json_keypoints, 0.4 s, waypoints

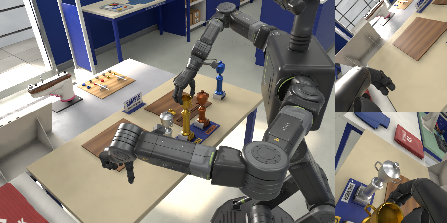R 388 -104 239, 0 0 -100, 70 71 0, 47, tips 15 15 124, 24 77 125, 6 77 125, -10 42 56, -22 41 51. L 518 398 297, 0 1 -100, -70 71 0, 65, tips 15 -7 124, 24 -87 126, 6 -87 125, -10 -40 66, -21 -39 60. Base. Camera 259 957 926, 16 -80 -58, -99 -16 -6
{"right": {"points": [388.6, -103.9, 359.3, 365.0, -127.5, 239.3, 411.7, -80.1, 239.3], "thumb": [15.0, 15.4, 124.4], "index": [23.7, 77.0, 125.4], "middle": [5.9, 76.8, 125.0], "ring": [-9.8, 41.5, 56.4], "little": [-21.8, 41.5, 51.1]}, "left": {"points": [517.9, 396.7, 416.6, 488.4, 427.9, 296.8, 547.8, 367.3, 296.4], "thumb": [15.2, -6.9, 124.2], "index": [24.0, -86.8, 125.6], "middle": [6.4, -86.7, 125.3], "ring": [-9.9, -40.4, 66.1], "little": [-21.4, -38.9, 59.5]}, "base": [0.0, 0.0, 0.000]}

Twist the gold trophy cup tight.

{"right": {"points": [389.7, -102.9, 357.4, 363.1, -104.4, 237.5, 415.3, -102.9, 237.3], "thumb": [16.9, 37.6, 120.3], "index": [22.6, 66.0, 124.1], "middle": [6.4, 64.7, 122.1], "ring": [-10.6, 42.2, 55.8], "little": [-21.5, 41.5, 51.0]}, "left": {"points": [518.7, 396.7, 416.6, 489.1, 428.0, 296.8, 548.5, 367.3, 296.4], "thumb": [15.3, -6.5, 124.2], "index": [24.2, -87.3, 125.4], "middle": [6.4, -86.5, 125.2], "ring": [-9.9, -40.4, 65.3], "little": [-21.1, -38.6, 57.9]}}
